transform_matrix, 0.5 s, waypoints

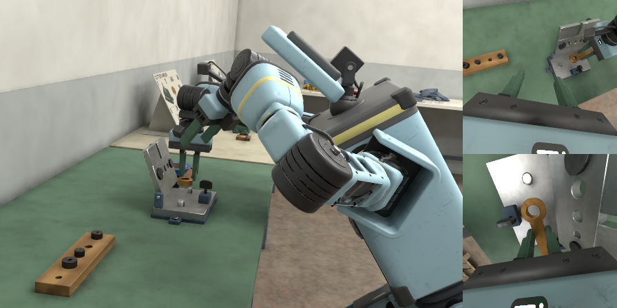R 537 -23 84, 1 1 -100, 100 3 1, 22. L 475 230 241, 56 -31 -77, -49 -87 -1, 60. Base. Camera 264 1355 473, 11 -97 -22, -99 -14 9
right matrix: -0.029 1.000 0.006 0.537 1.000 0.029 0.006 -0.023 0.006 0.006 -1.000 0.084; gripper: 0.022
left matrix: 0.670 -0.489 0.559 0.475 -0.380 -0.872 -0.307 0.230 0.638 -0.007 -0.770 0.241; gripper: 0.060
base: 0.000 0.000 0.000

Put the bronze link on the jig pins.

right matrix: -0.012 1.000 0.002 0.533 1.000 0.012 0.007 0.027 0.007 0.002 -1.000 0.070; gripper: 0.000
left matrix: 0.669 -0.489 0.560 0.474 -0.380 -0.872 -0.308 0.230 0.639 -0.007 -0.769 0.241
